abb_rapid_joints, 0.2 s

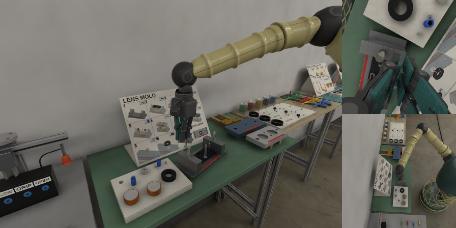R joints 132 18 57 99 -52 -70 -35, 702 40 147, 1 1 -100, 99 13 1, 7. Torso joints 507. Camera 264 410 475, 75 -54 -38, -59 -81 -2
MoveAbsJ [132.0,18.1,56.6,99.1,-51.5,-69.8,-35.2], vmax, fine, tool0;
g_MoveTo 6.8;
Set_torso [507.4];

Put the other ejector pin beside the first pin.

MoveAbsJ [132.4,22.1,54.6,102.7,-53.4,-69.1,-36.1], vmax, fine, tool0;
g_MoveTo 0.0;
